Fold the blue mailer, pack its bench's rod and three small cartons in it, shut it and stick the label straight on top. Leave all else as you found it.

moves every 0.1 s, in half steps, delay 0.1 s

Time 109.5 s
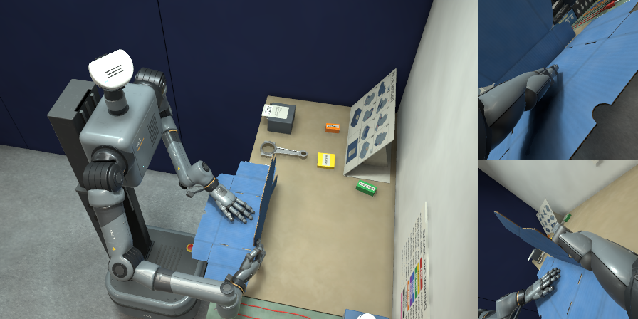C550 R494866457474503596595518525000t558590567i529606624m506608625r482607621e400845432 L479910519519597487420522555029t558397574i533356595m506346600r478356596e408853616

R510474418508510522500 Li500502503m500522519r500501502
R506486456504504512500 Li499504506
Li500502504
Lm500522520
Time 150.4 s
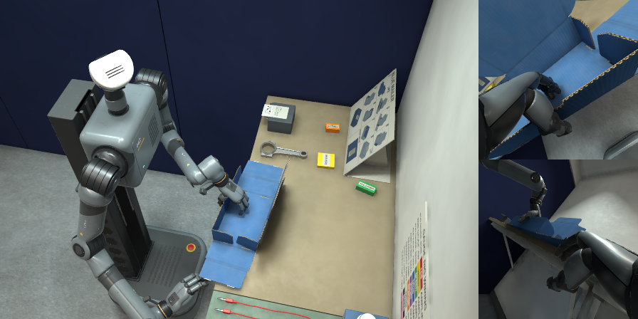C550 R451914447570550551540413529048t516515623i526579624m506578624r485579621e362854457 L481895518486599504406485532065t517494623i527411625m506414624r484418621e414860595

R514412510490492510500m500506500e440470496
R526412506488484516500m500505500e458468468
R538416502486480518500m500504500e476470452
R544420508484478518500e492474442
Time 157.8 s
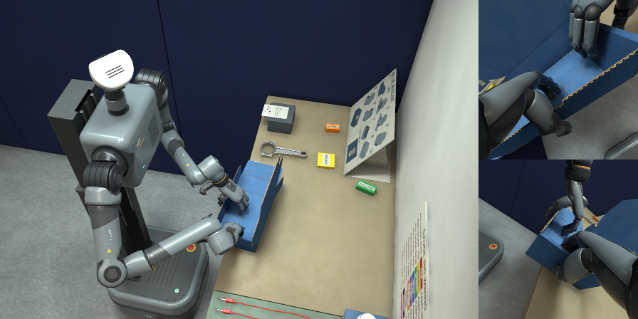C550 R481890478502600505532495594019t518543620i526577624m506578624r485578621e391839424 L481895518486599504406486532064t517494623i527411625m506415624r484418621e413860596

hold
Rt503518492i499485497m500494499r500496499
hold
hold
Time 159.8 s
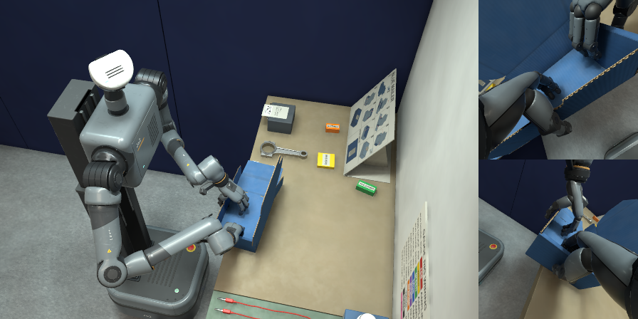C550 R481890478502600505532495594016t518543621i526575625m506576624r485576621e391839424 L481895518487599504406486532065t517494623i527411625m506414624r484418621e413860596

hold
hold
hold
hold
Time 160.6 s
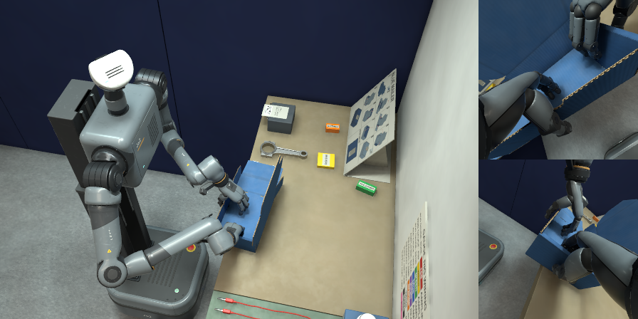C550 R481890478502600505532495594016t518543621i526575625m506576624r485575621e391839424 L481895518487599504406486532065t517494623i527411625m506414624r484418621e413860596

hold
hold
hold
hold
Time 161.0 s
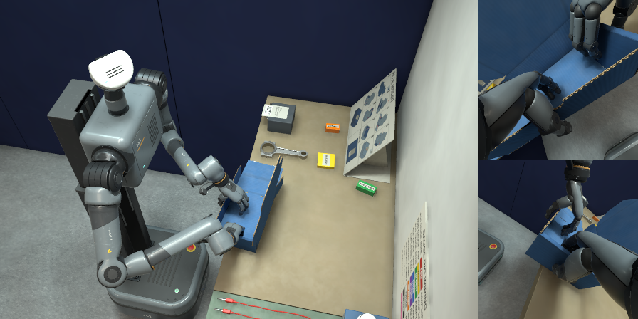C550 R481890478502600505532495594015t518544621i526575625m506575624r485575621e391839424 L481895518487599504406486532065t517494623i527411625m506414624r484418621e413860596

hold
R504496500
hold
hold
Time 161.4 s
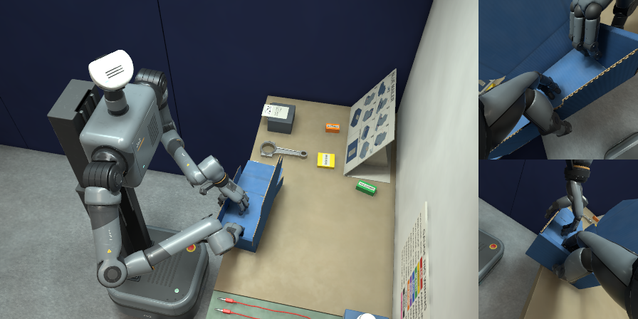C550 R481890478502600505532495594015t518544621i526574625m506575624r485575621e391839424 L481895518487599504406486531065t517494623i527411625m506414624r484418621e413860596

hold
hold
hold
hold
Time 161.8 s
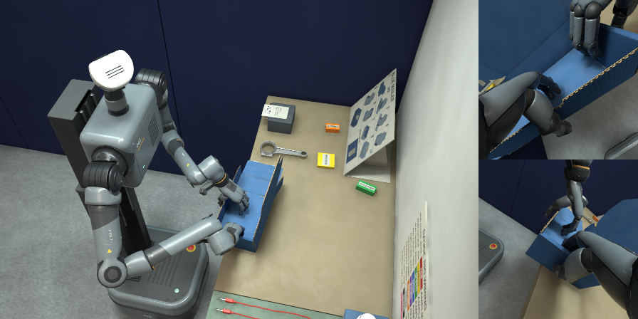C550 R481890478502600505532495594014t518544621i526574625m506575624r485575620e391839424 L482895518487599504406486531065t517494623i527411625m506414624r484418621e413860596

hold
hold
Rt504520490m500495499r499498500
Rr499498500
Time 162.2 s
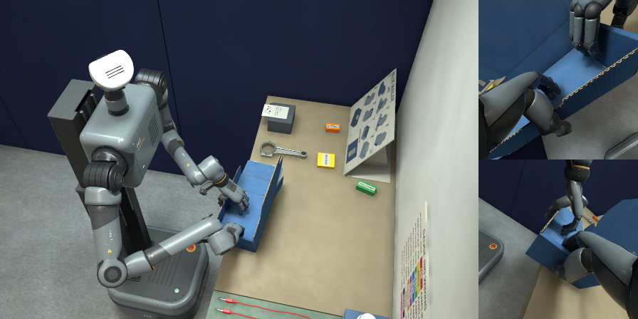C550 R481890478502600505532495594014t518544621i526574625m506575624r485575620e391839424 L482895518487599504406486531065t517494623i527411625m506414624r484418621e413860596

Rt504521490r499498500
Rr499498500
Rr499498500
Rr499498500
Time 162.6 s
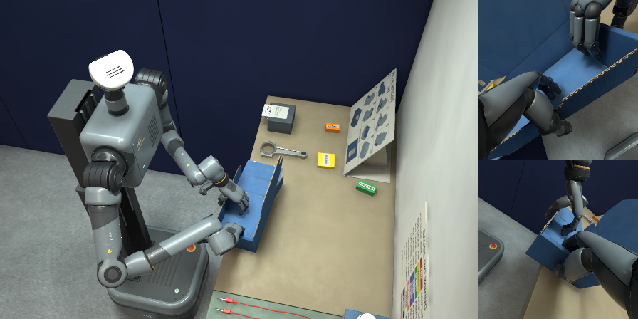C550 R481890478502600505532495594013t518545621i526573624m506574624r485574621e391839424 L482895518487599504406486531065t517494623i527411625m506414624r484418621e413860596

Rt504521489i500487497m500495499r499498500
Ri500487497r499498500
Ri500488497r499498500
Rr499498500
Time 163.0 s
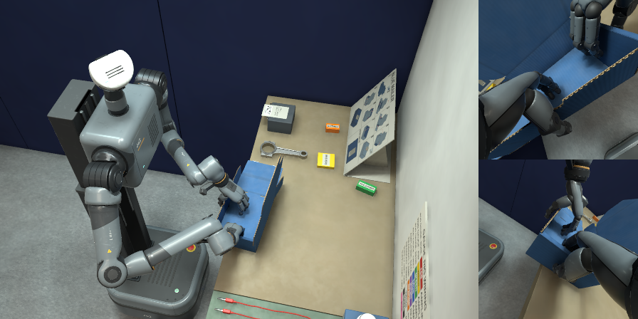C550 R481890478502600505532495594011t518545621i526572624m506573624r485573621e391839424 L482895518487599504406486531065t517494623i527411625m506414624r484418621e413860596

Rr499498500
Rt504521489i500489498r499497500
Ri500489498r499497500
Ri500489498r499497500
Rt504522489i500489498r499497499
Rm500496499r499497499
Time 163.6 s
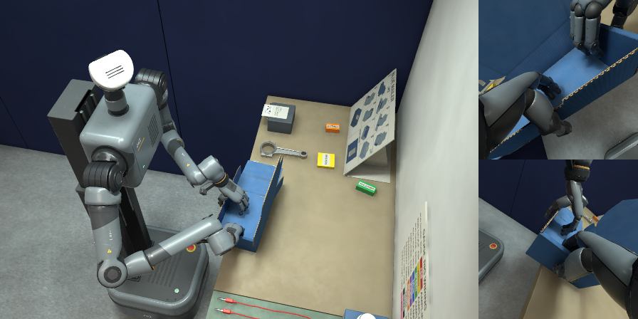C550 R481890478502600505532495594011t518545621i526572624m506573624r485572621e391839424 L482895518487599504406486531065t517494623i527411625m506414624r484418621e413860596

Rr499497499
R502498504i500489497r499498500
Ri500489497r499498500
Ri500489497r499498500
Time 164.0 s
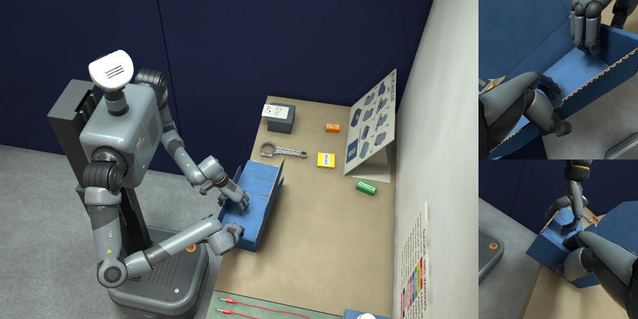C550 R481890477502600505532495594010t518546621i526571625m506572624r485572621e391839424 L482895518487599504406486531065t517494623i527411625m506414624r484418621e413860596

Ri500490498r499498500
Ri500490498r499498500
Ri500490498r499497499
Ri500490498r499497499
Rt504521488i500490497r499497499
Ri500490497r499498500
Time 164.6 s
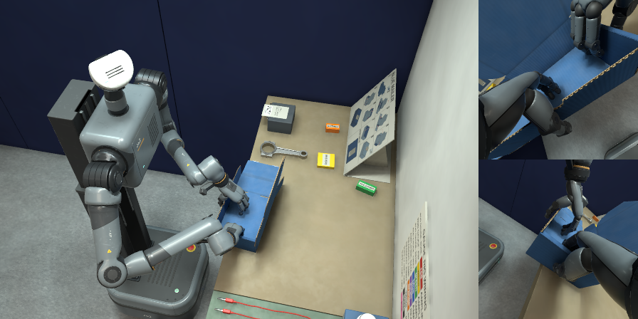C550 R481890478502600505532495594009t518546621i526570624m506572624r485571621e391839424 L482895518487599504406486531065t517494623i527411625m506414624r484418621e413860596

Ri500490498r499498500
Ri500491498r499498500
Ri500491498r499498500
Ri500490498r499498500
Ri500490498r499497499
Ri500490498r499497499
Ri500491498r499497499
Ri500491498r499498500
Ri500491497r499498500
Ri500491497r499498500
Ri500491498r499498500
Ri500491498r499498500
Ri500491498r499497499
Ri500491498r499497499
Ri500491498r499497499
Ri501491498r499498500
Rt504521488i501491498r499498500
Ri501491498r499498500
Ri501491498r499498499
Ri501491498r499497499
Ri501491498r499498500
Ri501491498r499498500
Ri501491498r499498500
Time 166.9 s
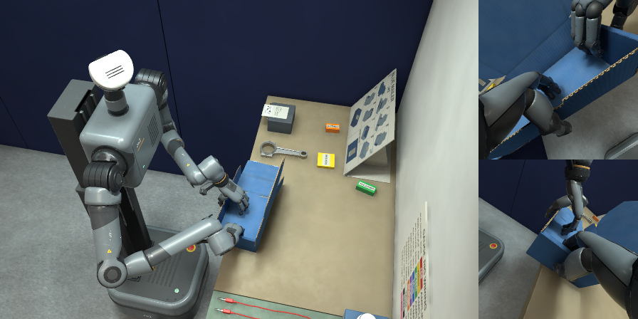C550 R481890477502600504532495594008t518547620i526570624m506571624r485571621e391839424 L482895518487599504406486531065t517494623i527411625m506414624r484418621e413860596

R502496504i501491498r499497499
R502496502i501491498r499498499
R500496500t504522488i501490498m500497499r498498500
Ri501491498m500497499r498498500
R500494500i501491498r498498500
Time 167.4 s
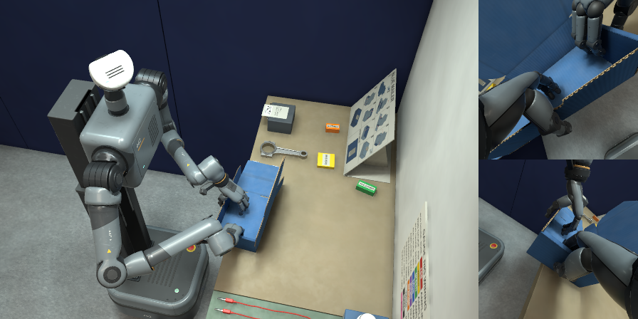C550 R481890477502600504532495594005t518549620i526569624m506571624r485571621e391838423 L482895518487599504406486531065t517494623i527411625m506414624r484418621e413860596

Rt504520489i501491498m500497499r499497499
R502494500i501490498r498497499
R500494498i501490498m500496499r498497499
Ri501490498r498498500
Ri501489497r498498500
Ri501489498r498497500 L496518502
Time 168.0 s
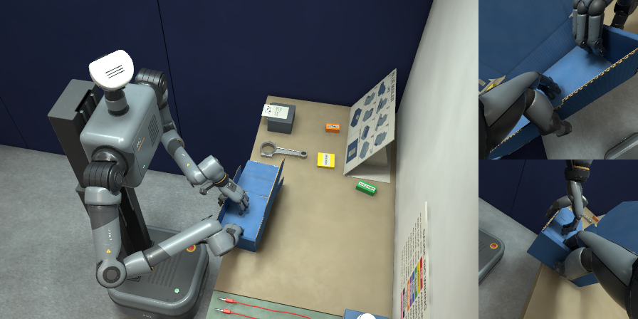C550 R480890477502600505532495595005t518550620i526570625m506571624r485571621e391838423 L482895518487599503406486531065t517494623i527411625m506414624r484418621e413860596

Ri501489498r498497499
R502496500i501489498r498496499
R502500500i501489497m500495499r498496499
R502504502i501489497r498497499
R502508502i501489497r498497499
R502510502i501489498r498497499
Ri501489498r498498500
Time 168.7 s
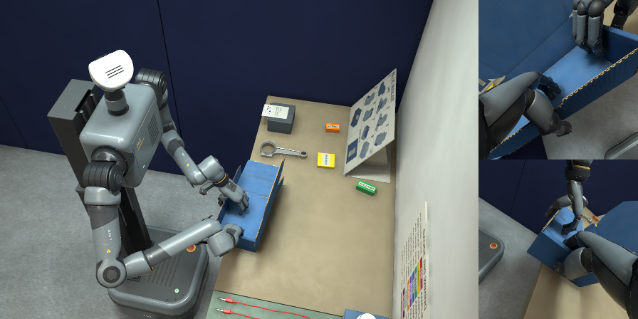C550 R481890477503600505532495594004t518550620i526570624m506571624r485571621e391838423 L481895518487599504406486531065t517494623i527411625m506414624r484418621e414860596

Ri501489498r498498500
Ri501489498r498498500
Rt504519490i501489498r498497499
Rt502514493i500492498m500497499r499498500
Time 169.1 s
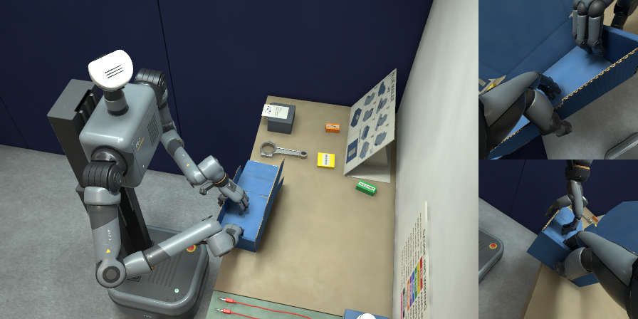C550 R481890477503600505532494594004t518550620i526570625m506571624r485571621e391838423 L481895518487599504406486531065t517494623i527411625m506414624r484418621e414860596

R502508502t501504499i500498500m500499500r500499500
R502506504t500499500i500501500m500501500r500501500
R504506506t500499500i500502500m500502500r500502500
R504504506t500499499i500502500m500503500r500503500
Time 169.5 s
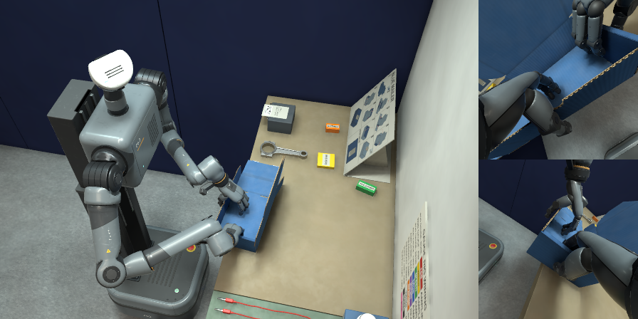C550 R481890477503600505532494594008t518547621i526570625m506571624r485572621e391838423 L481895518487599504406486531065t517494623i527411625m506414624r484418621e414860596

R504502506t500500499i500503500m500503500r500503500
R502494506t500492500i500505500m500505500r500505500
R502468506t499481502i500503500m500503501r500503500
R504442506t500477502i500500499m500501501r500501500
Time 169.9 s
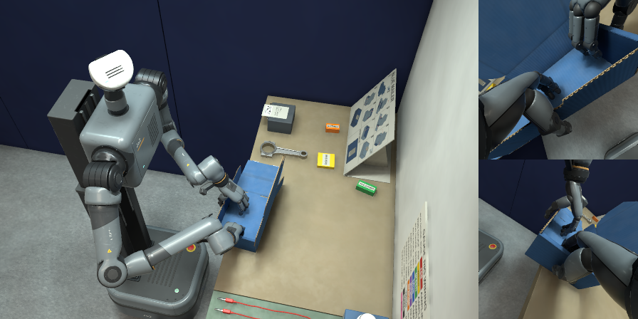C550 R481889478502600505532495594019t517540621i526575625m506576624r485576621e391839424 L482895518487599504406486531065t517494623i527411625m506414624r484418621e413860596

R504428502t500483502i500497500m500498500r500498500
R500432496498500504500t500493501i500496500m500496500r500496500
R498456482494500504500m500496499r500495500
R498486472492498504500t500501500m500496500
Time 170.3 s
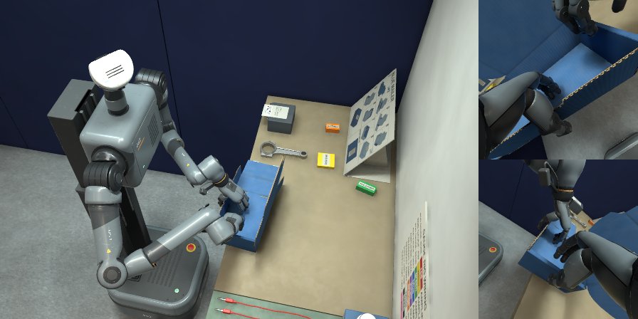C550 R481874478502600503532496595035t517522623i526572625m506574625r485574621e393835421 L482895518487599504406486531065t517494623i527411625m506414624r484418621e413860596

R498508480
R500518492498500502500
R500522500
R502522500
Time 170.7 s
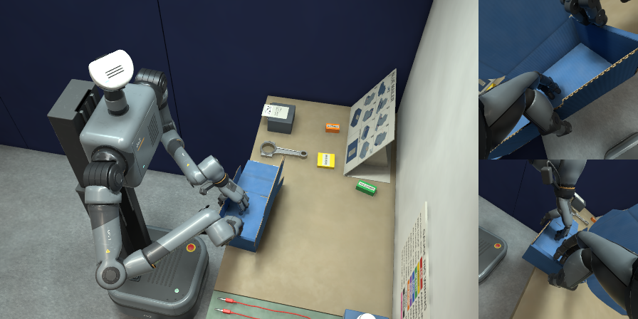C550 R480876475500600500532500595032t517522623i526571625m506570624r485571621e393834419 L481895518487599504406486531065t517494623i527411625m506414624r484418621e413860596

R502526498
R500530496m500502502
R500528492m500504503 Lt500501500m500497500r499493500
Rm500505504
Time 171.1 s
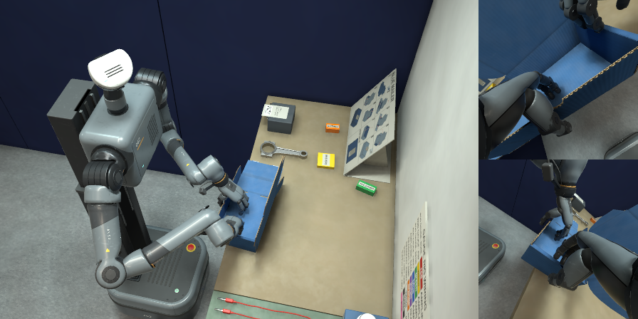C550 R481877476502600501532498595030t517523623i526571625m506567621r485571621e393834420 L481895518487599503406486532065t517494623i528410625m506414624r484418621e414860596

Rm500506505
Ri500499500m500507506
Lt500501500
R504524488496496504500m500508507 L496518498504498506500
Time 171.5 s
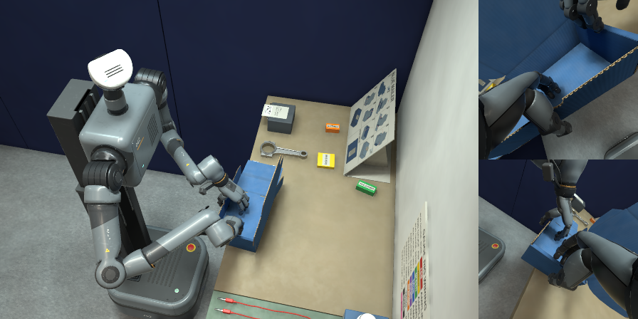C550 R481877476502600501532498595030t517523623i526571625m506567621r485571621e393834420 L481895518487599503406486532067t517494623i528410625m506413624r484411621e414860596

R508522486496492504500m500508506 L494518494504494506500i500503500m500497501
R510522484498492504500m500509507 L494518492504492508500e506502492
R512522484498492506500m500511506 L494516490504492508500i500505500e512500496
R514522484496492504500i500498500m500512507 L492516490504492508500e512500500
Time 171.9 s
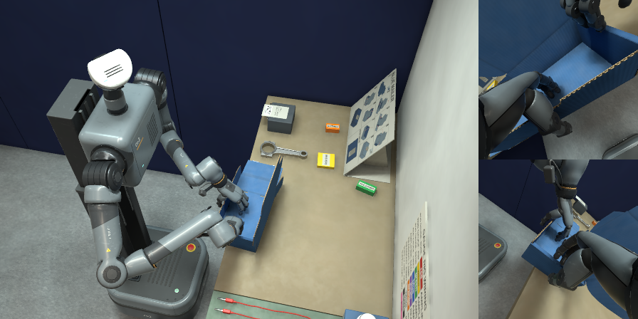C550 R481876475502600502525498597030t517523623i526571625m506567623r485571621e395833419 L480895517487599503404486526068t517495623i528410624m506410624r484411621e414860595

R514522484496494504500 L492518490502494508500i500505501e510500500
R512522486m500513506 Le506500500
Rm500513505 L496518494502500508500
Rm500514505 L498518496m500501501
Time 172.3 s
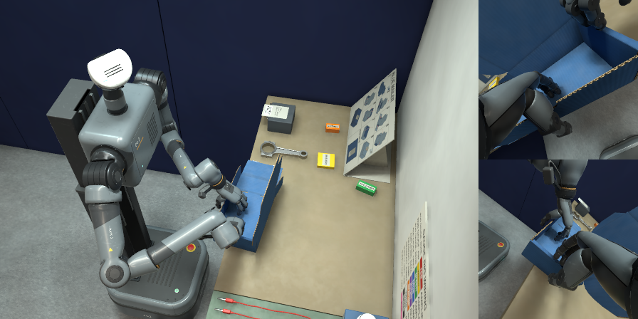C550 R482876474501600501522498598031t517523623i526572625m506568625r485571621e397833419 L480895517487599503403486522068t517495623i527412625m506409624r484411621e416860595

Ri500497499 Li500502500m500502501
L496516498i500501500
Ri500496499m500515504 L492506498m500502502
L488490500m500503502
Rm500516504 L492464502i500499500m500504501
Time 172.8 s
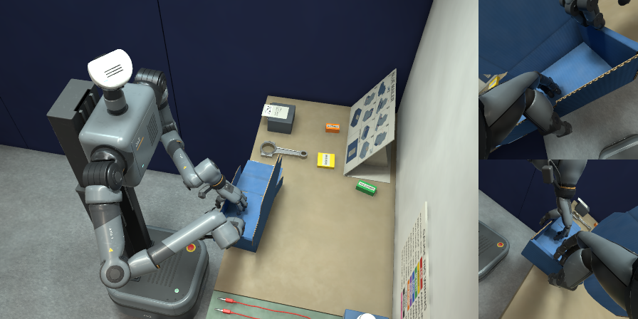C550 R483876474502600502522498597032t517523623i526572625m506569625r485571621e397833419 L479895517486599504404485522068t517495623i527413625m506408625r484411621e415860595

R504520492i500495499 L502438504i500498500
R504510494i499494499 L512418506500502502500m500500499
R504496496i499493499m500515504 L522414516500504500500m500499499e540498498
R506484502i499492499m500515504 L538436542498510496500e540492532
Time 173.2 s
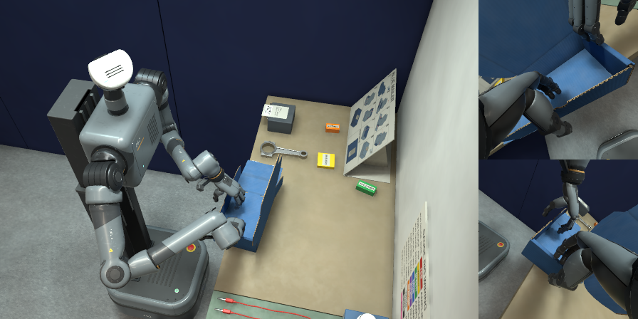C550 R483876473501600501523499597033t517523623i526574625m506570625r485571621e397833419 L478883518484599504404483523067t517495623i527412625m506412625r484411621e416860593

R504480508i500498500m500508502 L548464560498516494500
R502484510i500503500m500494498 L530486544498512496500
Rm500488497
Ri500503500m500488496
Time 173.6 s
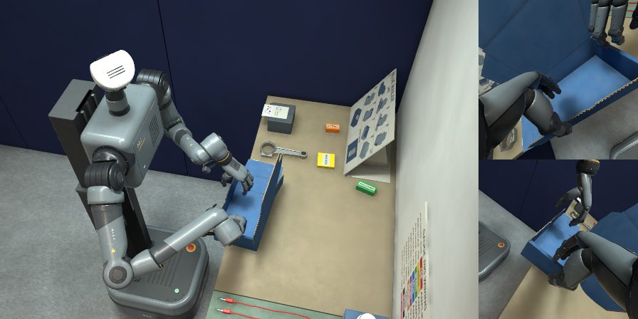C550 R484872474500600500523500597037t517523623i525568624m506583628r485571621e399832419 L486873527487599503406487531067t517495623i527412625m506411625r484411621e422859600

hold
Rm500497499
hold
L500502504
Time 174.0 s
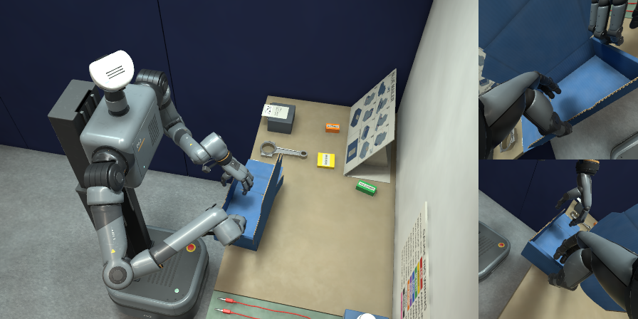C550 R484872474500600500523500597032t517523623i526570624m506571625r485571621e399832419 L486873527487599504406487531067t517495623i527412625m506411625r484411621e422859600

R498502502 L498502502
R498502500
hold
hold
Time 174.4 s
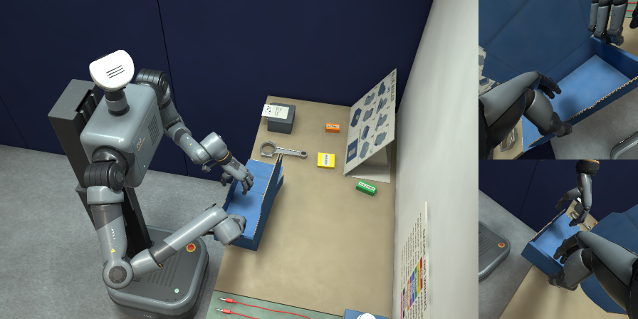C550 R483873474500600500523500597032t517523623i526570624m506571625r485571621e399832419 L486873527487599503406487531067t517495623i527412625m506411625r484411621e421858600

R502500508 L504500506t500499500m500501500r500501500
R510500546496504502500 L526496534498508496500t500493500i500505500m500506500r501506500
R518504586490510502500 L548492566498518492500t500488500i499511500m500512500r501512500
R517518602486512504500 L562490584496522490500t500488500i499511500m500512500r501512500
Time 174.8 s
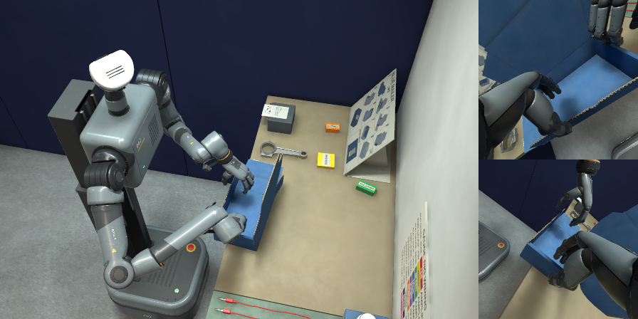C550 R484873478499600499524501597032t517523623i526570624m506571625r485571621e401833420 L488873530488599503406488533065t517494623i527412625m506413625r484412621e421858602

R513536592486512504500 L564488586496522490500t500489500i499511500m500512500r501512500
R510556560492508502500 L562488582496520490500t500492500i500505500m500505500r500505500
R506570530498504500500 L562492576496520490500t500498500i499506500m500505500r500505500
R502574512 L570508562500518494500t500498500
